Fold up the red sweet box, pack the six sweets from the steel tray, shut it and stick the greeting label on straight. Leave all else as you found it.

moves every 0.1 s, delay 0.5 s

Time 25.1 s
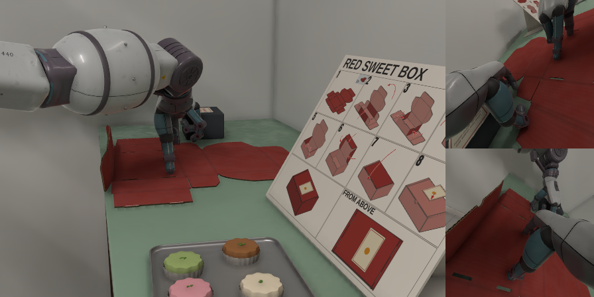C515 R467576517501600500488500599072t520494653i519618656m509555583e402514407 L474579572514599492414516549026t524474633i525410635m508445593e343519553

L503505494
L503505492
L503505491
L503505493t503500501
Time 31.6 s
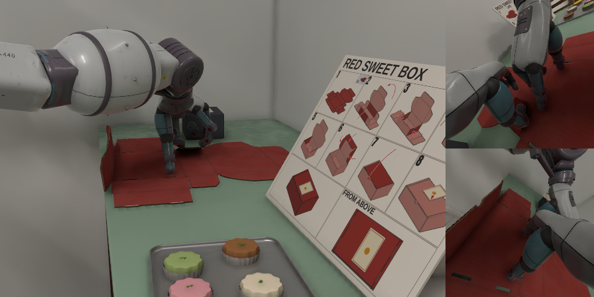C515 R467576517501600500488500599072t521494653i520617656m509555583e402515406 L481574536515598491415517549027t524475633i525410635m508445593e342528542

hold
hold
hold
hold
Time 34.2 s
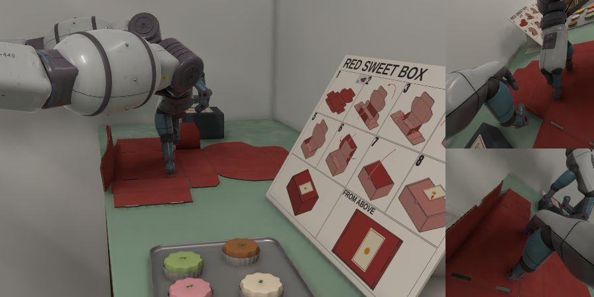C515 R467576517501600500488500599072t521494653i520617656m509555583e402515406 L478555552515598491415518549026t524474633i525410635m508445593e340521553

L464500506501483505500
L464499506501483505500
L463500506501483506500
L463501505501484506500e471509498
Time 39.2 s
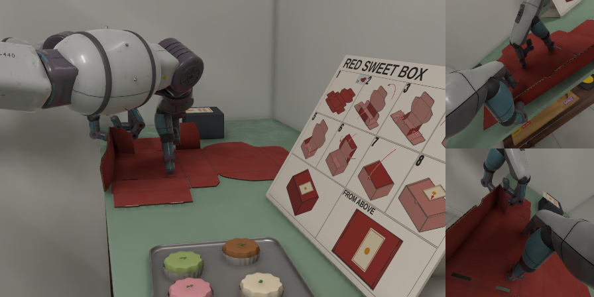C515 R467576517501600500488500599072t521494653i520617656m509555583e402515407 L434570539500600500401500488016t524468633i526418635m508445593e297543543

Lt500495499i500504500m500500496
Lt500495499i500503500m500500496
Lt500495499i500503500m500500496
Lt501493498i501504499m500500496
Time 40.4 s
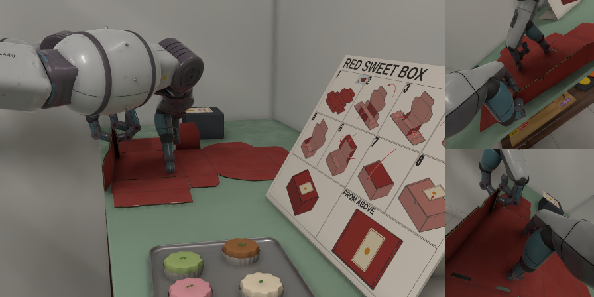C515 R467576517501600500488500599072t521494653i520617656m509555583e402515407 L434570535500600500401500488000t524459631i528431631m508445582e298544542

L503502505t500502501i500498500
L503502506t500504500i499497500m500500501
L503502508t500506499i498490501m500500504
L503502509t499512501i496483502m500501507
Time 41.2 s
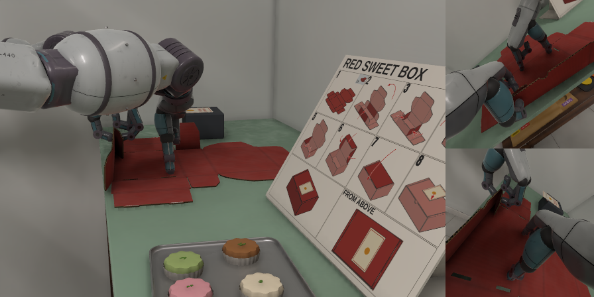C515 R467576517501600500488500599072t521494653i520617656m509555583e402515407 L435570537500600500401500488006t525462632i528427632m508445582e299543542

L497501517m500500503
L494499517t500499500
L494488514t500497499i500503499m500500498
L496475510t500499500i500501500m500499500
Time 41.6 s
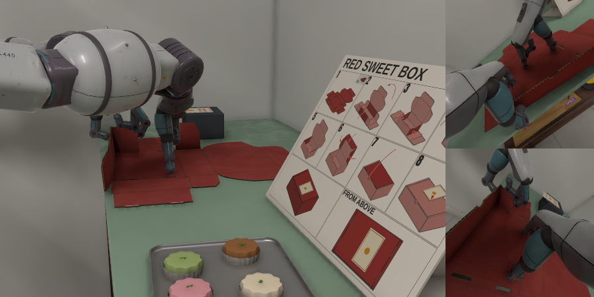C515 R467576517501600500488500599072t521494653i520617656m509555583e402515407 L435570542499600500401499488031t524478633i524407634m508445589e298542544

L498464507i500499500m500500501
L499463505m500500501
L500476502i500499500
hold
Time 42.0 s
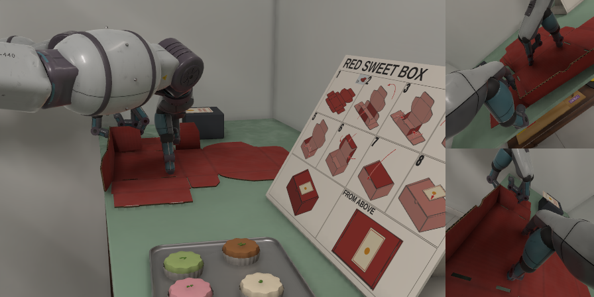C515 R467576517501600500488500599072t521494653i520617656m509555583e402515407 L433570548500600500401500488027t524475634i525409635m508446593e296540548

hold
hold
L506501507499508499500
L511500512499515497500
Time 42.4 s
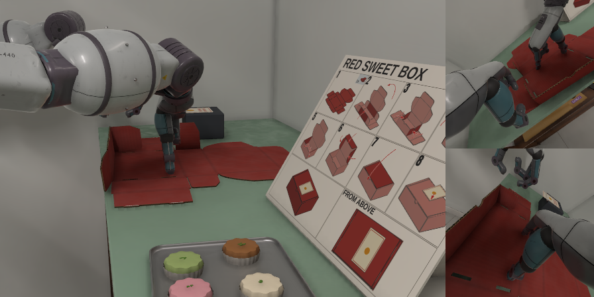C515 R467576517501600500488500599072t521494653i520617656m509555583e402515407 L431556552500600500401500488026t524474634i525410635m508446593e297537553

L513498515499518496500
L512499515499518496500
L513499515498518495500
L513500515498518496500
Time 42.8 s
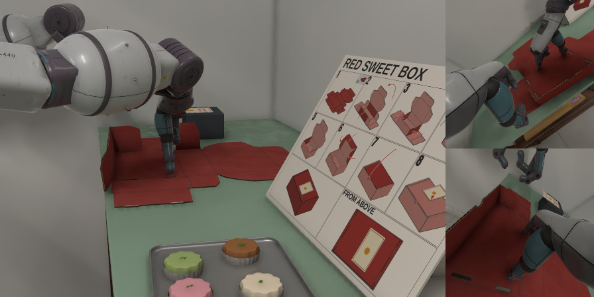C515 R467576517501600500488500599072t521494653i520617656m509555583e402515407 L431554551500600500401500488026t524474634i525409635m508446593e298537554

L513499515498518496500e512490510
L512500516498518496500
L512506520498516496500
L513513527499514497500
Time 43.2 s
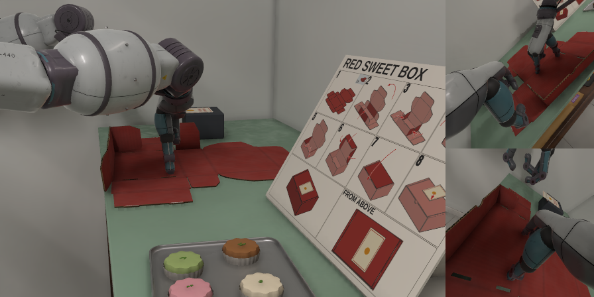C515 R467576517501600500488500599072t521494653i520617656m509555583e402515406 L436552557505600499401505513026t524474634i525409635m508446593e299531561

L512523534499513498500
L511530539499511499500
L510535537499509500500
L509537532500507500500
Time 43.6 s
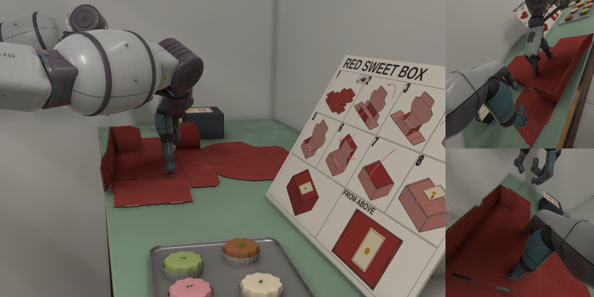C515 R467576517501600500488500599072t521494653i520617656m509555583e402515406 L441552563510599495408511539026t524474634i525409635m508446593e304526566

L506537521500504500500
L503536510501502500500
L502531503
L501523501
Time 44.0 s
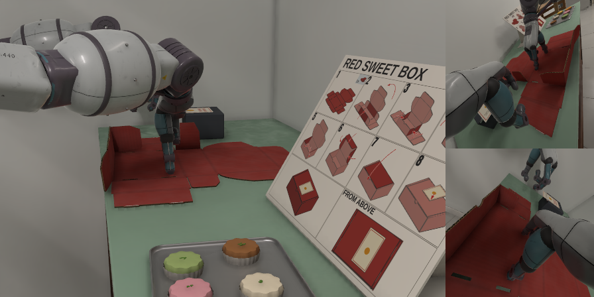C515 R467576517501600500488500599072t521494653i520617656m509555583e402515406 L445560576512599491418515556026t524474634i525409635m508446593e313522568

L501513500
hold
hold
Lt501502502
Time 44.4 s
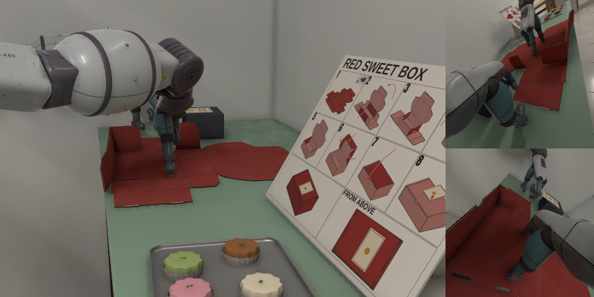C515 R467576517501600500488500599072t521494653i520617656m509555583e402515406 L448575585512599489423516562026t524474634i525409635m508446593e322520566

L502507499
L502505497t501503502
L503503493
L503503490
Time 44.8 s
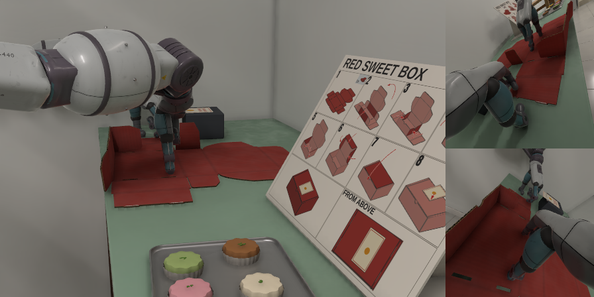C515 R467576517501600500488500599072t520494653i520617656m509555583e402515407 L447579586512599491423515562025t523473632i525409635m508446593e323521565

L503504490t502501502
L503504494
L502504497
hold
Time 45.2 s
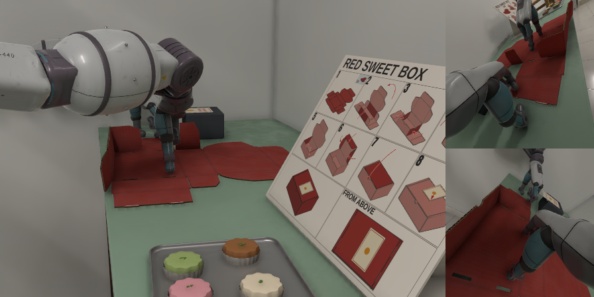C515 R467576517501600500488500599072t520494653i520617656m509555583e402515407 L448579586512599491423515562026t523474632i525409635m508446593e323521565

hold
L501504498t501500500
L501504496
hold
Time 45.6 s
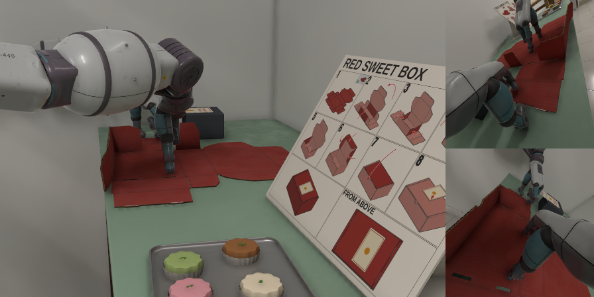C515 R467576517501600500488500599072t521494653i520617656m509555583e402515406 L448579583512599491423515562027t524475634i525409635m508446593e322522564

Lt501499500
hold
hold
L502503497t502499499
L502503496
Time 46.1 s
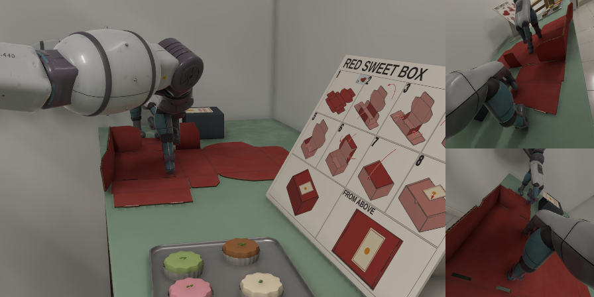C515 R467576517501600500488500599072t521494653i520617656m509555583e402515406 L449579582512599491423515562027t524475634i525409635m508446593e322522564

Lt502498499
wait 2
L502499497
L502494497
L502490497t502497498
L502489495
L503490494t502497498
L503490493
L503490491
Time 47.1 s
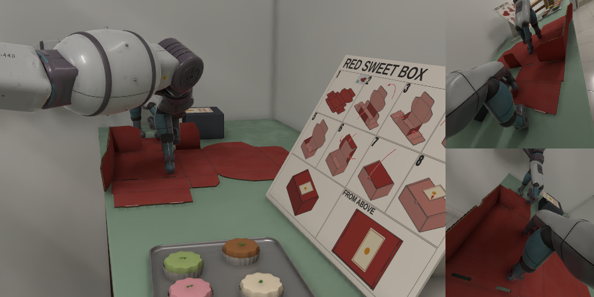C515 R467576517501600501488500599072t521493653i520617656m509555583e402515406 L449578582512599491423515562028t524475634i525409635m508446593e322522564

L503492491t502497499
L503496493
L502502497
L500509508
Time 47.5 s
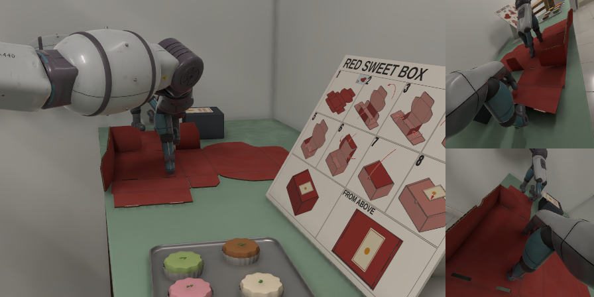C515 R467576517501600501488500599072t521493653i520617656m509555583e402515406 L449573581512599491423515562027t524475633i525409635m508446593e321522565

L498517518
L499525516
L499529509t499501501
L500521502t499502501
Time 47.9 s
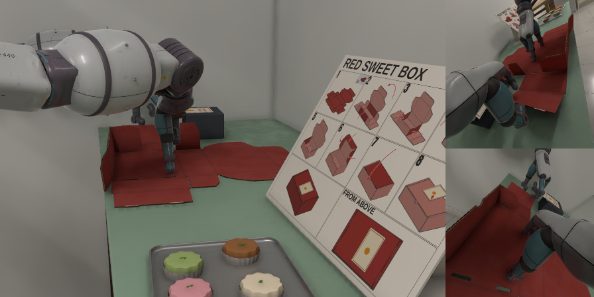C515 R467576517501600501488500599072t521493653i520617656m509555583e402515406 L449568579512599491423515562026t524474633i525409635m508446593e320521565

L502509500
L502504498t499502501
L502504497
L502504495
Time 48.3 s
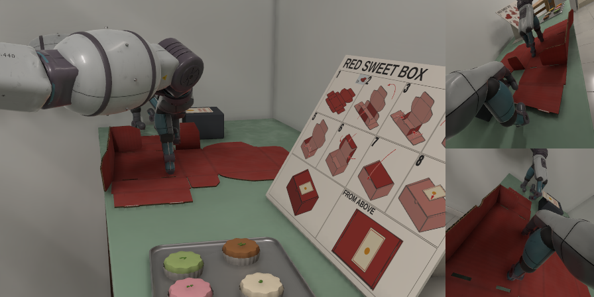C515 R467576517501600500488500599072t521494653i520617656m509555583e402515406 L448574584512599490423516562024t526472632i525409635m508446593e322521565

L503504493
L503503492
L502502493499500500500
L501499495
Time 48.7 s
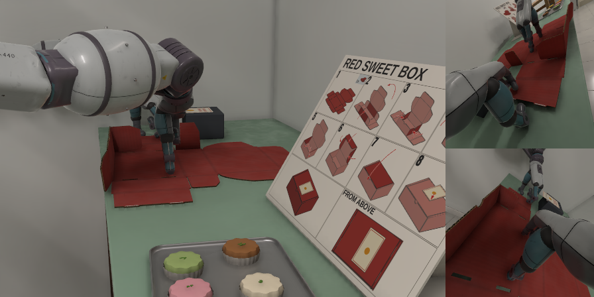C515 R467576517501600500488500599072t521494653i520617656m509555583e402515406 L448579584512599491423515562026t525474633i525409635m508446593e322522564

L502495497
L502492498
L502492498t502500500
L501496498
